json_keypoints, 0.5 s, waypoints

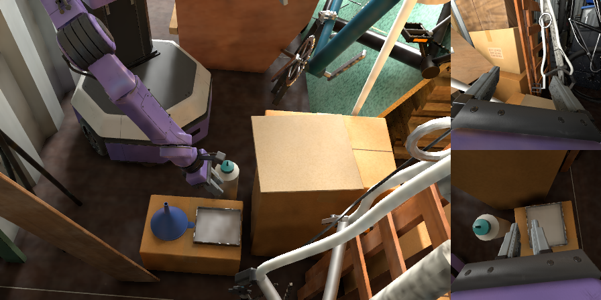R 558 -110 285, 37 36 -86, 73 -68 3, 24. L 546 128 821, 97 -24 -7, -25 -93 -28, 94. Camera 1016 -520 1289, -43 41 -80, 66 75 3
{"right": {"points": [513.2, -153.5, 388.2, 541.5, -95.3, 284.8, 573.8, -125.1, 286.1]}, "left": {"points": [430.1, 156.6, 828.9, 531.9, 74.8, 804.4, 560.6, 180.3, 836.6]}}

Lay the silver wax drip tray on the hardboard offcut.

{"right": {"points": [517.4, -153.6, 339.3, 543.3, -95.5, 235.2, 575.0, -126.0, 235.4]}, "left": {"points": [430.2, 156.3, 828.9, 532.0, 74.6, 804.4, 560.7, 180.1, 836.7]}}
